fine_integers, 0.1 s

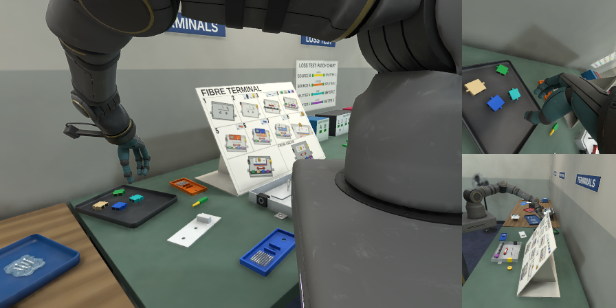R 530 -266 86, 0 0 -100, -3 -100 0, 38, tips 13 14 104, 20 64 105, 6 64 105. Base. Camera 195 273 292, 18 -95 -27, -98 -17 -5
53031,-26607,8616,31391,-409,31,3784,1254,1392,10430,2004,6442,10549,571,6430,10484,0,0,0

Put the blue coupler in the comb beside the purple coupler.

57889,-25171,5974,31291,-2461,25,3822,1234,1372,10429,2003,6492,10549,568,6437,10480,4,-7,0
